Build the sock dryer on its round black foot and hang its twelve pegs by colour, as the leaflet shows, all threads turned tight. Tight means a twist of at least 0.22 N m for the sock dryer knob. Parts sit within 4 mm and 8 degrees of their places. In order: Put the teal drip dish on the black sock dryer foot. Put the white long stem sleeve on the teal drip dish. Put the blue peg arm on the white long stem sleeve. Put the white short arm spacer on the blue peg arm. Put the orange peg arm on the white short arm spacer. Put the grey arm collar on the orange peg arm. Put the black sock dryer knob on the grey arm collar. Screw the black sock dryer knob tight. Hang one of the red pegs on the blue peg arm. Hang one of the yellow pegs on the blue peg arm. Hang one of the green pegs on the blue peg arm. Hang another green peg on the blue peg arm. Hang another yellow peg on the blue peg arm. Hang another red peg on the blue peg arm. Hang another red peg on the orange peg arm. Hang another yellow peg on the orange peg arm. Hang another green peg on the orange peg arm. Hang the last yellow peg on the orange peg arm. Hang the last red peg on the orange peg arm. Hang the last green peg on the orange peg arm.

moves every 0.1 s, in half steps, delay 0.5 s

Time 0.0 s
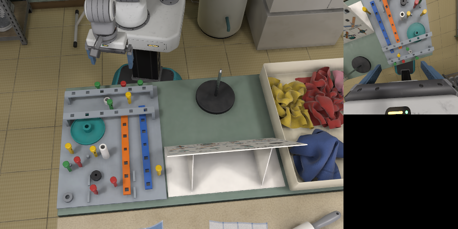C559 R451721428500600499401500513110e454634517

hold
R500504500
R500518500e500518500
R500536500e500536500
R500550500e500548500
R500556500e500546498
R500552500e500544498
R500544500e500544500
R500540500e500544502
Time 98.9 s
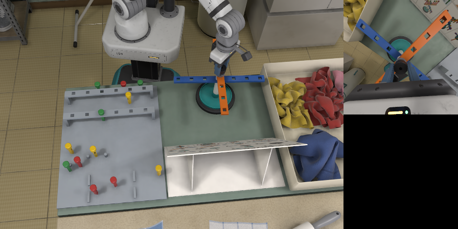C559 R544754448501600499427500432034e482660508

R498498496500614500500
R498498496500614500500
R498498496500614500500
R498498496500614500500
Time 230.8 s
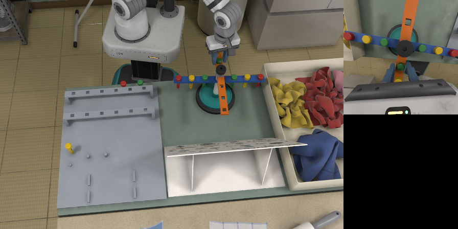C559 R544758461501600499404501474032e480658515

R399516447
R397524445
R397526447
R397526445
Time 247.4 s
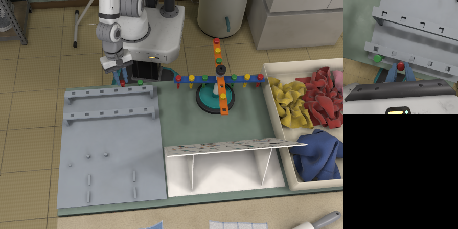C559 R450779453510596476410499457021e453653527

R551438431500538498500
R563456417500538498500
R571472411500538498500
R577482413500536498500
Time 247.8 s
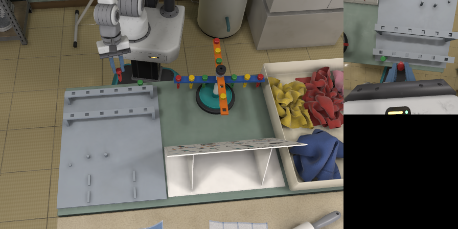C559 R449762453507596474404499472021e456653545

R581486419498534498500
R587486423498536500500
R593488429498536500500
R597492437500536500500
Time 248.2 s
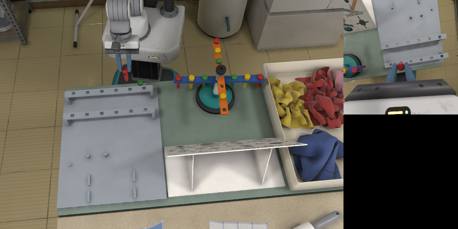C559 R459745440499596473400499503021e455652540

R601492449500536498500
R605494457498536498500
R610496466498536498500
R614498476500534500500
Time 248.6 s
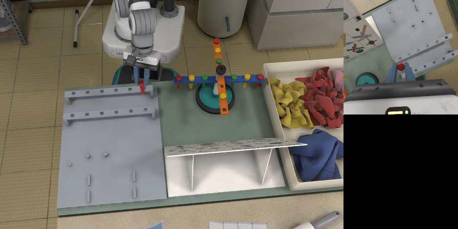C559 R475742423492596474404500528021e458653522

R616496484500534500500
R616496490500534500500
R616492496498534498500
R614490500500532498500
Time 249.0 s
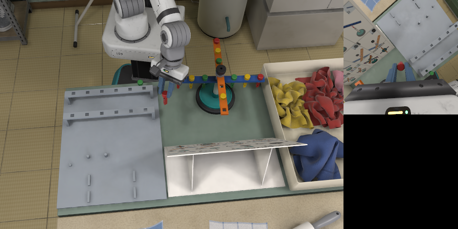C559 R496740411486596477414500551021e468657506

R604486503500530498500
R588488505500526500500
R558500503500518500500
R530512504
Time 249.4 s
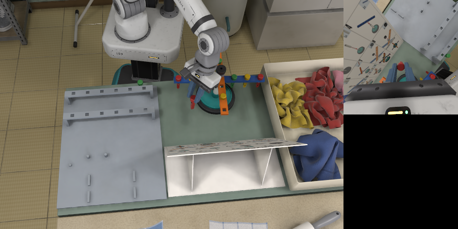C559 R519739408481596481429500571021e481664495

R508512500
hold
R500500500
R500500500500502500500
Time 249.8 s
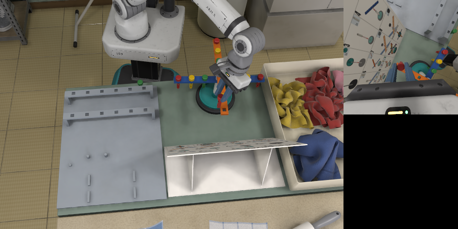C559 R540737408478596485446500584021e494673488

hold
hold
hold
R500510502
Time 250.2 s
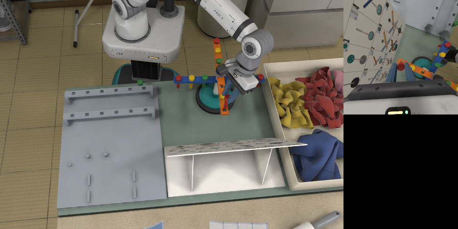C559 R544739408478596486449500586021e497676486

R500520504498500500500
R500526504
R500528502
R500536500
R500544500
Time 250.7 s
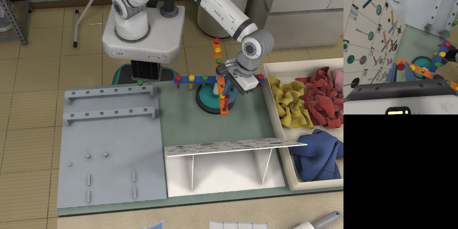C559 R544739408478597487450500586021e497676486

R500548500
R502548500
R502540500
R500526502
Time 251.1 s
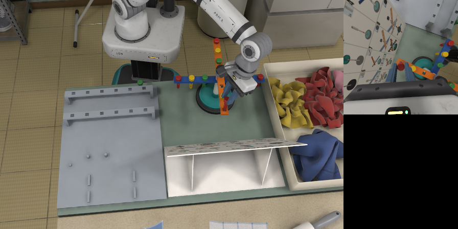C559 R544743409477596486450501586021e497676487

R500510502500500498500
hold
hold
R500500500500500500512
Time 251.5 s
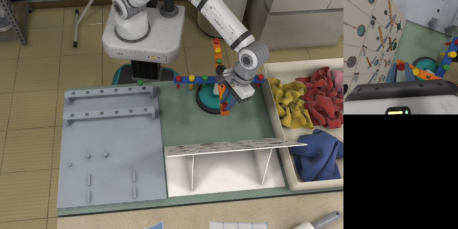C559 R544753409477596486450501586021e498677485

hold
hold
hold
hold
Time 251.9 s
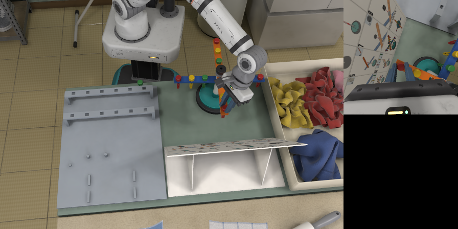C559 R544756409478597486450501586021e498677485

hold
R502484502
R502468506500496500500
R486452516502486498500
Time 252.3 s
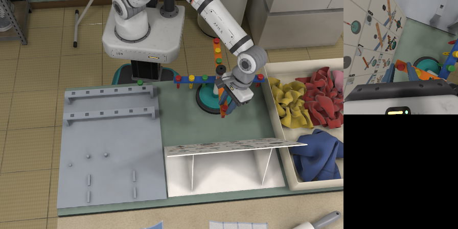C559 R544756409478597486450501586033e498677485

R464450525504474496504
R438468531506466494500
R422494535506462492500
R411522537506462494500
R405534539506462494500
R403538541508464496500
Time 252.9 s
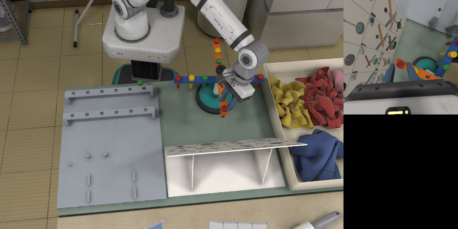C559 R545752410478597486448501585033e497675487

R403536543508464496500
R405536547508464496500
R405536551508462496500
R405532553508462498500
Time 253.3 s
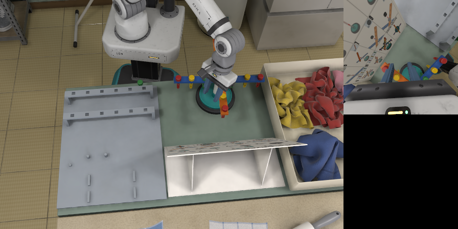C559 R529749417487598484427501568037e484664497

R407530555508464498500
R407530557508464500500
R407530559510464500500
R409528563510464500500
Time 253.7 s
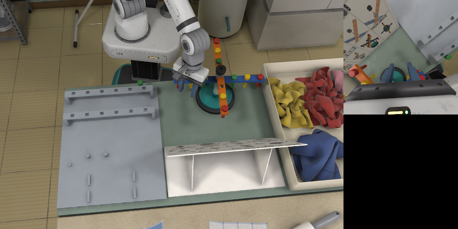C559 R510757426494599487412501547037e472658506

R411526563508464500500
R421522561508466502500
R435520553508472502500
R460524533504482502500
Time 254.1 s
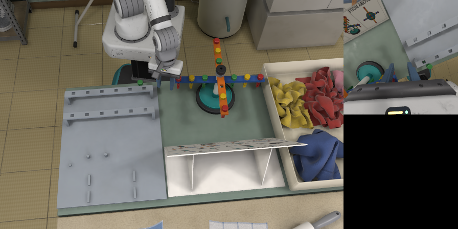C559 R491764437499600491403501522037e463655515

R484524514
R498516502
hold
R500500500
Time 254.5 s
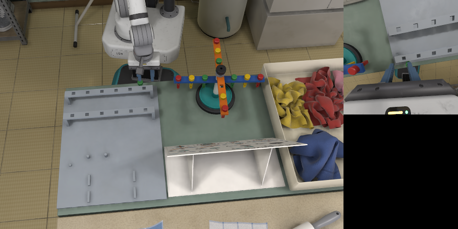C559 R473769449501600497400501498037e457653523

hold
hold
hold
hold
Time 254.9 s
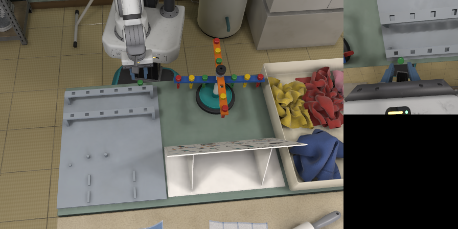C559 R468773454500600499401500490037e457653523

R500510498502500500500
R500522498
R500534498
R500536500
R500532500500502500500
R500522500
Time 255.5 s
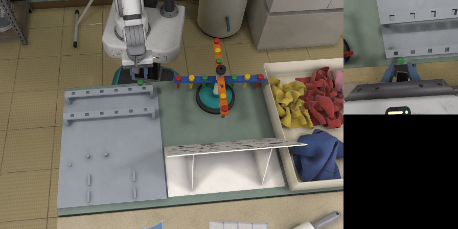C559 R468774454500600499401500490037e457653523

R500512500
hold
hold
R500498500500500500463
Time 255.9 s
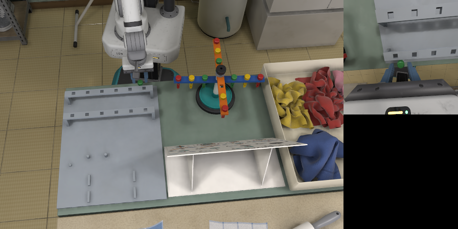C559 R468780453500600499401500490037e458654517

hold
hold
hold
hold
hold
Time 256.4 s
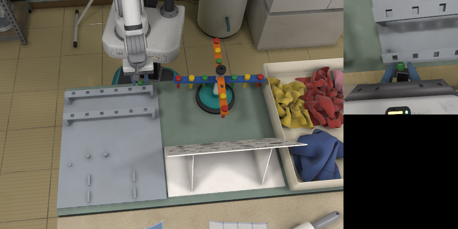C559 R468783453500600499400500491037e458654515

hold
hold
R500492510
R506478520500498500500
